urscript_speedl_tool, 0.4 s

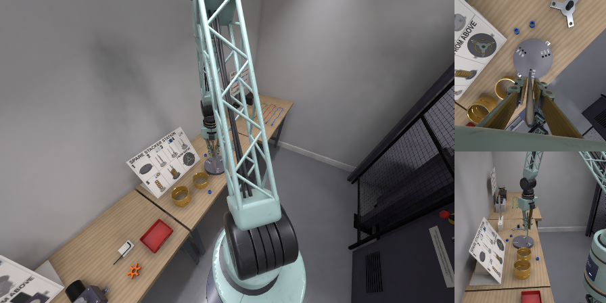R -88 715 711, 0 100 0, 100 0 4, 19. Camera 908, 0 70 72, 100 0 0

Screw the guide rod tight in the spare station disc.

speedl(in_tool([0.000, 0.000, 0.000, 0.00, 0.00, -0.01]), a=5)
rq_move(255)
